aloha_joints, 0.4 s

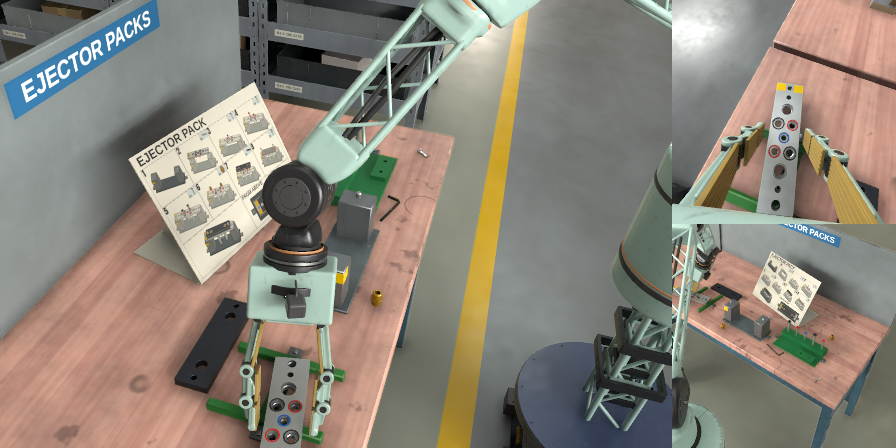R joints 54 60 80 41 36 -100, 704 -717 45, 41 9 -91, 22 -98 0, 78. Torso joints 234. Camera 1184 -546 821, -76 -18 -63, -28 96 6
[0.950, 1.050, 1.404, 0.714, 0.635, -1.747, 0.44, 0.234]

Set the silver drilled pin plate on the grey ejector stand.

[0.951, 1.050, 1.403, 0.714, 0.636, -1.747, 0.14, 0.234]
